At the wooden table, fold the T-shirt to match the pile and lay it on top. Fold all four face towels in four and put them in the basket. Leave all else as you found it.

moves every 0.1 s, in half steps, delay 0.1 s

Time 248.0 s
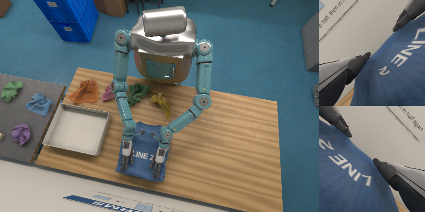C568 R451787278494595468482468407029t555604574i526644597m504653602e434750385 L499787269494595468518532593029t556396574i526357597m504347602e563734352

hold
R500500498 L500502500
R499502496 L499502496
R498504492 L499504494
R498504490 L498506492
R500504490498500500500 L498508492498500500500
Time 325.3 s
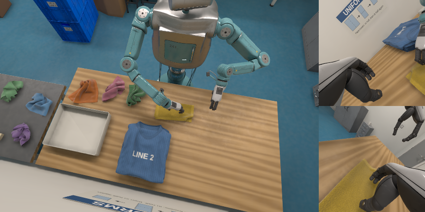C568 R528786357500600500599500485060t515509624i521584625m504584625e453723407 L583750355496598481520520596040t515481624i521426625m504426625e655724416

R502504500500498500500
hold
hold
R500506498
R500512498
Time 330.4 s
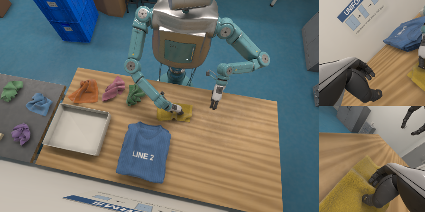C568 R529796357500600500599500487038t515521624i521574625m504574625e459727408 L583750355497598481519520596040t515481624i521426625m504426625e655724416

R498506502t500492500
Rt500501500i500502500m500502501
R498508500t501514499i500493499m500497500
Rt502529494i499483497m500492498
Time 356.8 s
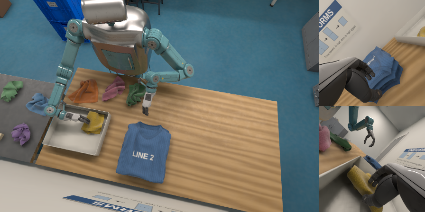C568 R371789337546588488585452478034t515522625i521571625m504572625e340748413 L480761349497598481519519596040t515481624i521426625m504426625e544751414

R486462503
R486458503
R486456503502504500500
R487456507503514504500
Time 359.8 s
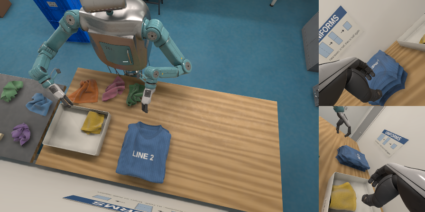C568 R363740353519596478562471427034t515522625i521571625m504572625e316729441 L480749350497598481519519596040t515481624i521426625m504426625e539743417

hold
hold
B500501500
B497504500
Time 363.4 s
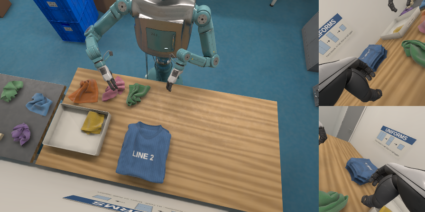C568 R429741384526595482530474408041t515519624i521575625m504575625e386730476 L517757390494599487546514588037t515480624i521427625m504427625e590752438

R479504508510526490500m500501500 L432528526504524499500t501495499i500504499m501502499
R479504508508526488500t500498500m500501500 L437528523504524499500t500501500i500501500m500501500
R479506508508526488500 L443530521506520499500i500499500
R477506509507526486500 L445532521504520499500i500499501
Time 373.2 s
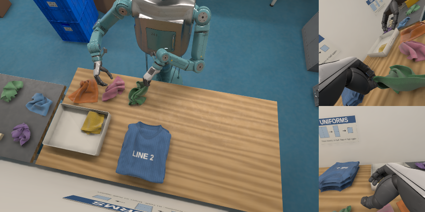C568 R417746394561568459450493414045t515517624i521576625m504576625e392741503 L481753393488598484563519575000t515457622i522442626m504452622e564751428

R521506512496504493500 L501436465491486508500e498452449
R520506510496504491500 L502440467491486508500e506448446
R520504508496504493500 L504442469491486506500e501450453
R518506509496504493500 L505442473493486505500e500448459
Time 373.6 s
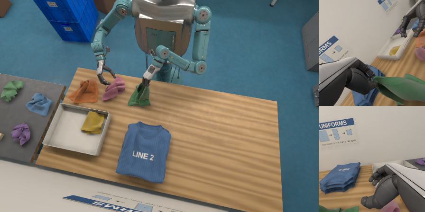C568 R421747396563563455447493415045t515517624i521576625m504576625e396744506 L481740385486596477553527580000t514456622i522442626m504452622e563741416

R518506511496502493500 L506444476493488505500e499450464
R518504511496502493500 L506446476493488504500e501448463
R518504507496502493500 L506448476493488504500e498452468
R518504507496502493500 L508448476493490504500e493460477
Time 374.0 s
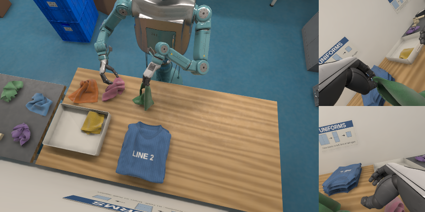C568 R425748398565559452445494417045t515517624i521576625m504576625e400747509 L482728379485594470544533583000t514456622i522442626m504452622e563730408

R518504509495500493500 L510448478492490502500e491470485
R516504509495500493500 L510448478492488502500e491468485
R516504509496502493500 L510450478493488504500e500458480
R518504509496502493500 L512452477493488504500t504480491e506454478
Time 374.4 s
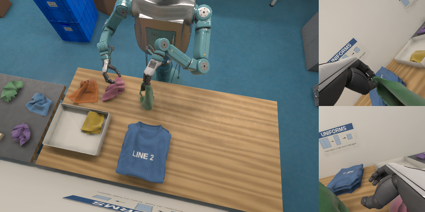C568 R429749400568553450444494417045t515517624i521576625m504576625e404749512 L484717374486592464536539585000t514456622i522442626m504452622e562722404

R520504508496502493500 L514452477493488504500e503460483
R520504508496502493500 L514452479490490502500
R520504508496502493500 L514454479490490502500
R520504508495500493500 L516454478493488504500m500502499
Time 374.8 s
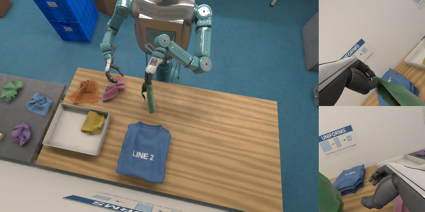C568 R433749401570548447442495419045t515517624i521576625m504576625e409752515 L487707369487590457529544585000t514456622i522442626m504452622e562714400

R520504508495500493500 L517454480493488504500i498520492
R518504509496502493500 L515458483492488502500
R516502507497502495500 L513462483492490502500
R513502506497502495500 L513470485495492503500
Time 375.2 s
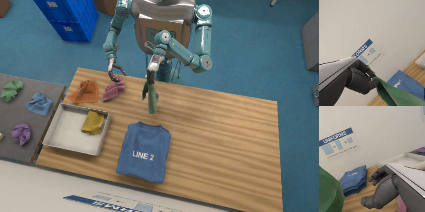C568 R437750403572543445441496419045t515517624i521576625m504576625e414754518 L491697365489587452521550584000t514456622i522442626m504452622e561709399

R511502504 L510478490496494503500
R509502502500500498500 L507488495496496501500
L504494497
hold
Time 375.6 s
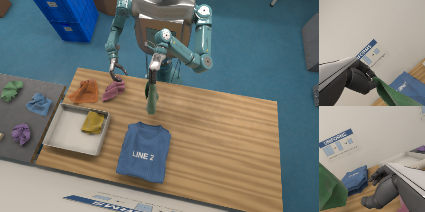C568 R439750404572541444441496420045t515517624i521576625m504576625e417754520 L493693363490585449517552584000t514456622i522443626m504452622e561706398

hold
hold
hold
hold
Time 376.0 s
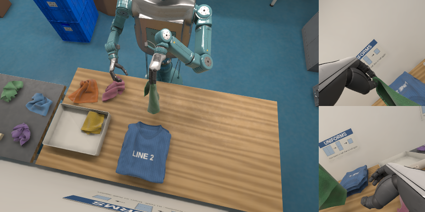C568 R439750404572541445441496420045t515517624i521576625m504576625e417754520 L493693363490585448517552583000t514456622i522443626m504452622e562706398

hold
hold
hold
hold
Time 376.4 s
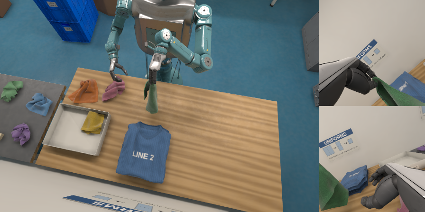C568 R439750404572541445441496420045t515517624i521576625m504576625e417754520 L493693363490585448517552583000t514456622i522443626m504452622e562706398

hold
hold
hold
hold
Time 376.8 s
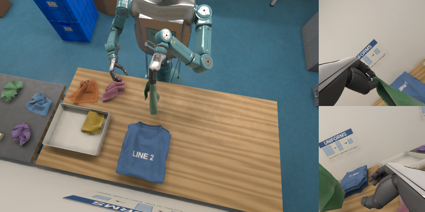C568 R439750404572541445441496420045t515517624i521576625m504576625e417754520 L493693363490585448517552583000t514456622i522443626m504452622e562706398

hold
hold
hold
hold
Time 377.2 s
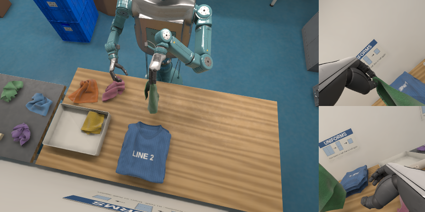C568 R439750404572541445441496420045t515517624i521576625m504576625e417754520 L493693363490585448517552583000t514456622i522443626m504452622e562706398

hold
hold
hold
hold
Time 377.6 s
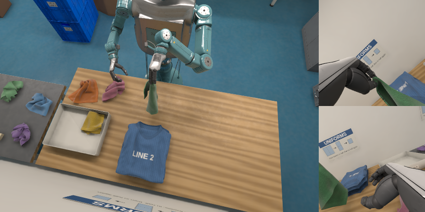C568 R439750404572541445441496420045t515517624i521576625m504576625e417754520 L493693363490585448517552583000t514456622i522443626m504452622e562706398

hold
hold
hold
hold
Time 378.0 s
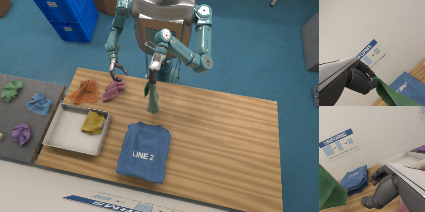C568 R439750404572541445441496420045t515517624i521576625m504576625e417754520 L493693363490585448517552583000t514456622i522443626m504452622e562706398

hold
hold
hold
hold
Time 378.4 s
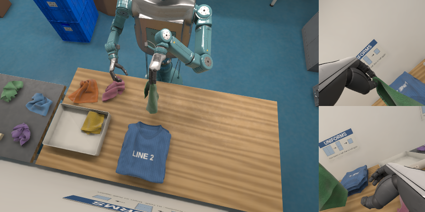C568 R439750404572541445441496420045t515517624i521576625m504576625e417754520 L493693363490585448517552583000t514456622i522443626m504452622e562706398

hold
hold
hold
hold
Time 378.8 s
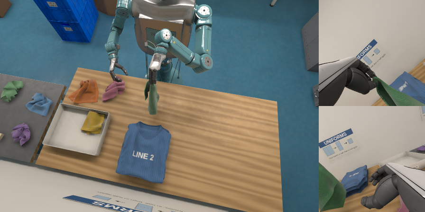C568 R439750404572541445441496420045t515517624i521576625m504576625e417754520 L493693363490585448517552583000t514456622i522443626m504452622e562706398

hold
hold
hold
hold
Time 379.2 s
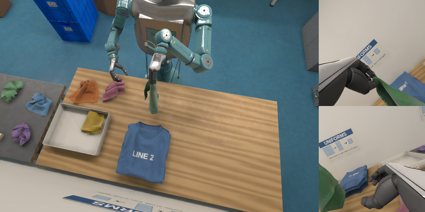C568 R439750404572541445441496420045t515517624i521576625m504576625e417754520 L493693363490585448517552583000t514456622i522443626m504452622e562706398

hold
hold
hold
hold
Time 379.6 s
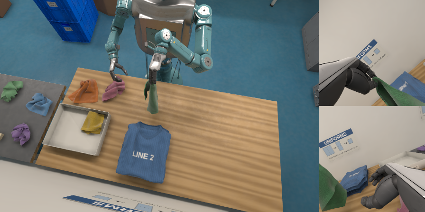C568 R439750404572541445441496420045t515517624i521576625m504576625e417754520 L493693363490585448517552583000t514456622i522443626m504452622e562706398

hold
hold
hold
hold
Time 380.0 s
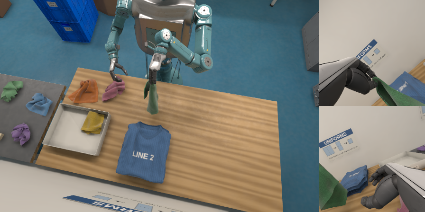C568 R439750404572541445441496420045t515517624i521576625m504576625e417754520 L493693363490585448517552583000t514456622i522443626m504452622e562706398

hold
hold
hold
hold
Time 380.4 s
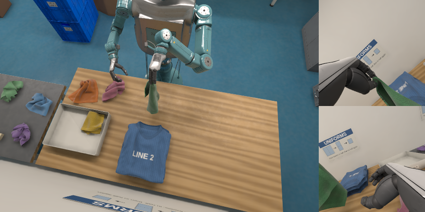C568 R439750404572541445441496420045t515517624i521576625m504576625e417754520 L493693363490585448517552583000t514456622i522443626m504452622e562706398

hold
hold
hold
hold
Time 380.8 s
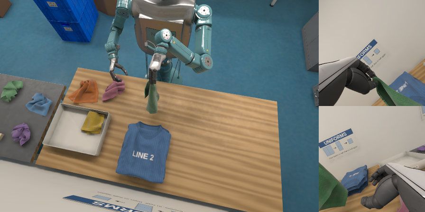C568 R439750404572541445441496420045t515517624i521576625m504576625e417754520 L493693363490585448517552583000t514456622i522443626m504452622e562706398

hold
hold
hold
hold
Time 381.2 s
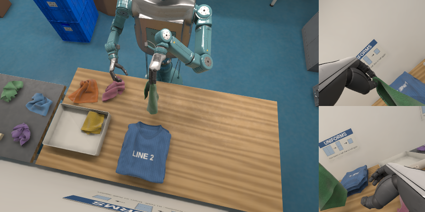C568 R439750404572541445441496420045t515517624i521576625m504576625e417754520 L493693363490585448517552583000t514456622i522443626m504452622e562706398

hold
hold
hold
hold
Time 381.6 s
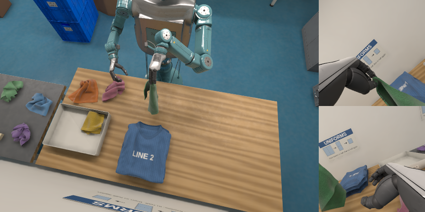C568 R439750404572541445441496420045t515517624i521576625m504576625e417754520 L493693363490585448517552583000t514456622i522443626m504452622e562706398

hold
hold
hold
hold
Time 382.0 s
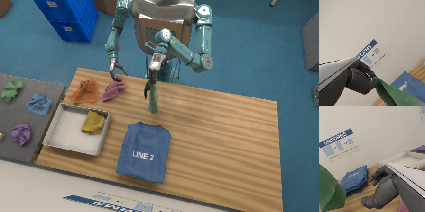C568 R439750404572541445441496420045t515517624i521576625m504576625e417754520 L493693363490585448517552583000t514456622i522443626m504452622e562706398

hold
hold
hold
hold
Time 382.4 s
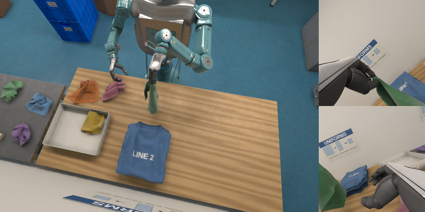C568 R439750404572541445441496420045t515517624i521576625m504576625e417754520 L493693363490585448517552583000t514456622i522443626m504452622e562706398

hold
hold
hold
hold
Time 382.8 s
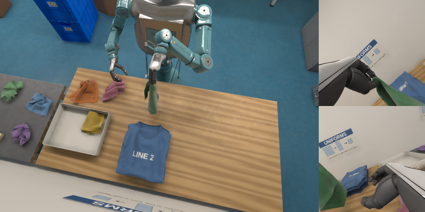C568 R439750404572541445441496420045t515517624i521576625m504576625e417754520 L493693363490585448517552583000t514456622i522443626m504452622e562706398

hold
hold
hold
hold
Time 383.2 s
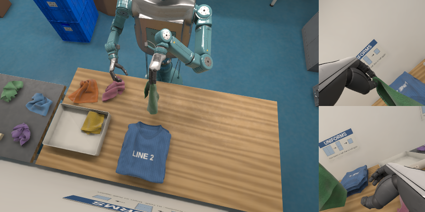C568 R439750404572541445441496420045t515517624i521576625m504576625e417754520 L493693363490585448517552583000t514456622i522443626m504452622e562706398

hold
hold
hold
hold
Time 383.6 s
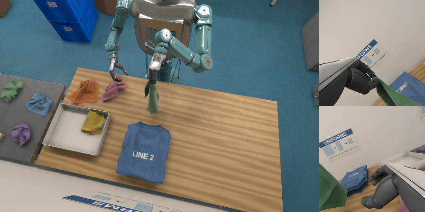C568 R439750404572541445441496420045t515517624i521576625m504576625e417754520 L493693363490585448517552583000t514456622i522443626m504452622e562706398

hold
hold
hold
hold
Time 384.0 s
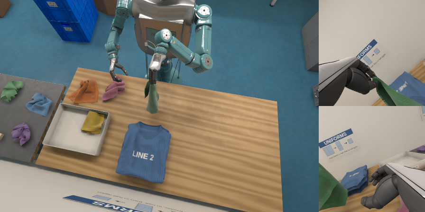C568 R439750404572541445441496420045t515517624i521576625m504576625e417754520 L493693363490585448517552583000t514456622i522443626m504452622e562706398

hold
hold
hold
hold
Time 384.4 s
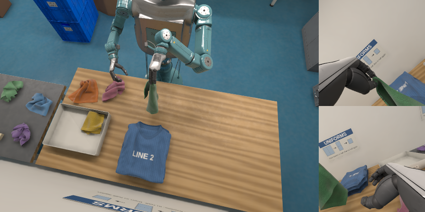C568 R439750404572541445441496420045t515517624i521576625m504576625e417754520 L493693363490585448517552583000t514456622i522443626m504452622e562706398

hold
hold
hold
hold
